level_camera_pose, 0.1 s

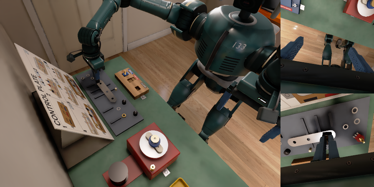R -176 602 580, -1 100 0, -61 -1 79, 8. L 275 383 230, 0 100 0, -67 0 74, 110. Base. Camera 678, 4 78 63, 100 -5 0
R456650395499600500439499579008 L569596307500600500433500574110 B500500500

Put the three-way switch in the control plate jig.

R470650393500600500436500577000
